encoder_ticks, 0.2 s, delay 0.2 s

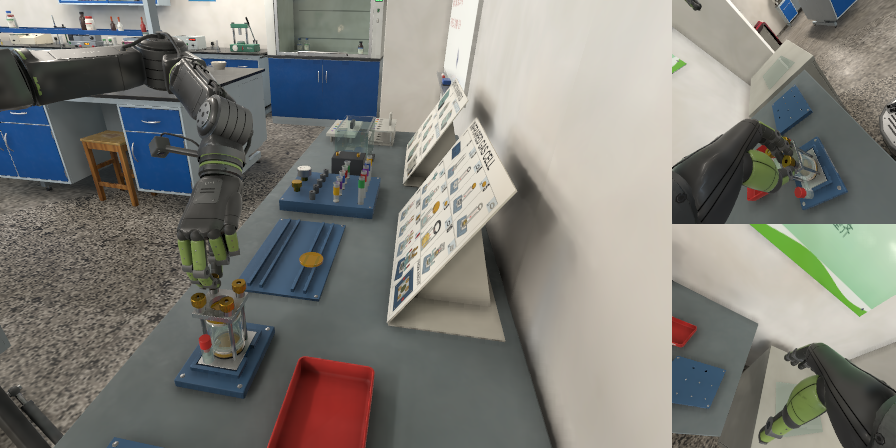R joints 116 37 -76 96 82 -98 57, 501 -148 423, 0 0 -100, 100 0 0, 96, tips 15 -12 123, 21 106 124, 4 106 125, -13 107 122, -28 104 102. L joints 102 76 -112 108 119 -46 -55, 434 275 136, 12 -4 -99, -32 94 -8, 10, tips 15 -36 124, 24 -62 125, 6 -60 125, -10 -41 57, -22 -41 51. Torso joints 458. Base. Camera 787 -55 467, -38 79 -48, 90 44 1
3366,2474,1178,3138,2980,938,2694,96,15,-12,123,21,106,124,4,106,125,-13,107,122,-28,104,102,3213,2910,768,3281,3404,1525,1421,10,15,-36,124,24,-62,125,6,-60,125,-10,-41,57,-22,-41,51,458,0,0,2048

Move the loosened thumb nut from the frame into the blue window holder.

3366,2473,1178,3135,2979,939,2693,96,15,-12,123,21,106,124,4,106,125,-13,107,122,-28,104,102,3250,2958,727,3440,2950,1617,2072,0,17,-52,119,22,-53,123,5,-52,121,-10,-43,56,-21,-42,51,458,0,0,2048
